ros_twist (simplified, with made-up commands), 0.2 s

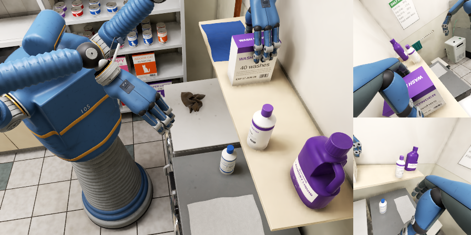R 583 60 1483, 4 27 -96, 100 -7 3, 125, tips 27 -1 199, 37 150 200, 7 151 200, -22 153 194. L 734 561 1531, 0 0 -100, -71 71 -1, 127, tips 26 2 198, 36 -151 200, 7 -151 200, -22 -152 194. Camera 1086 -393 2253, -42 48 -77, 80 60 -5

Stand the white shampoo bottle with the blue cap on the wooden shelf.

right_twist: {linear: {x: 0.100, y: 0.068, z: -0.195}, angular: {x: 0.37, y: -0.05, z: -0.08}}
right_gripper: {position: 0.128}
right_thumb: {thumb_x: 0.000, thumb_y: -0.021, thumb_z: -0.005}
right_index: {index_x: 0.000, index_y: 0.014, index_z: 0.000}
right_middle: {middle_x: 0.000, middle_y: 0.011, middle_z: 0.000}
right_ring: {ring_x: 0.000, ring_y: 0.000, ring_z: 0.000}
left_twist: {linear: {x: -0.079, y: -0.080, z: 0.099}, angular: {x: 0.00, y: 0.00, z: 0.00}}
left_gripper: {position: 0.128}
left_thumb: {thumb_x: 0.000, thumb_y: 0.000, thumb_z: 0.000}
left_index: {index_x: 0.000, index_y: 0.000, index_z: 0.000}
left_middle: {middle_x: 0.000, middle_y: 0.000, middle_z: 0.000}
left_ring: {ring_x: 0.000, ring_y: 0.000, ring_z: 0.000}
